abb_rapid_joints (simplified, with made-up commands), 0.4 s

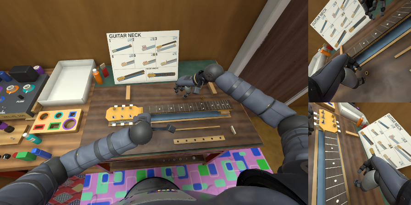R joints 37 50 -44 99 66 -59 -11, 547 -225 942, 0 -1 -100, 72 69 0, 11, tips 15 28 124, 15 65 125, 7 43 74, -10 40 66, -22 39 60. L joints 31 16 -72 117 0 -97 68, 397 -22 903, 0 0 -100, -100 9 0, 11, tips 15 -28 124, 15 -66 125, 6 -44 74, -10 -41 66, -21 -39 59. Torso joints 789. Base. Head -9 54. Camera 122 -13 1492, 58 -9 -81, -16 -99 0
T_ROB_R: MoveAbsJ [37.2,49.7,-44.5,98.8,65.6,-58.6,-11.0], v10, fine, tool0;
T_ROB_R: g_MoveTo 11.3;
T_ROB_R: Set_thumb [15.3,28.0,124.2];
T_ROB_R: Set_index [15.2,65.4,125.4];
T_ROB_R: Set_middle [6.7,43.3,73.8];
T_ROB_R: Set_ring [-9.7,40.4,66.1];
T_ROB_R: Set_little [-21.5,39.2,59.7];
T_ROB_L: MoveAbsJ [30.5,15.9,-71.8,116.8,-0.4,-97.0,68.4], v10, fine, tool0;
T_ROB_L: g_MoveTo 11.4;
T_ROB_L: Set_thumb [15.1,-28.4,124.4];
T_ROB_L: Set_index [15.1,-66.0,125.5];
T_ROB_L: Set_middle [6.3,-43.6,74.4];
T_ROB_L: Set_ring [-10.1,-40.5,65.8];
T_ROB_L: Set_little [-21.2,-39.1,59.1];
Set_torso [789.1];
Set_base [0.0,0.0,0.0];
Set_head [-9.0,54.0];

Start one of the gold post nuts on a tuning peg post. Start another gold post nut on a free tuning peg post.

T_ROB_R: MoveAbsJ [42.0,52.1,-40.9,75.3,94.1,-70.8,-62.2], v300, fine, tool0;
T_ROB_R: Set_thumb [15.3,27.7,124.3];
T_ROB_R: Set_index [15.1,65.5,125.4];
T_ROB_R: Set_middle [6.6,43.3,73.9];
T_ROB_R: Set_ring [-9.7,40.1,65.4];
T_ROB_R: Set_little [-21.5,38.8,59.9];
T_ROB_L: MoveAbsJ [30.4,15.1,-72.1,116.3,-0.7,-97.0,68.5], v20, fine, tool0;
T_ROB_L: g_MoveTo 11.7;
T_ROB_L: Set_thumb [15.3,-28.3,124.4];
T_ROB_L: Set_index [15.0,-65.7,125.4];
T_ROB_L: Set_middle [6.1,-43.7,74.6];
T_ROB_L: Set_ring [-10.1,-40.4,65.5];
T_ROB_L: Set_little [-20.9,-39.1,59.3];
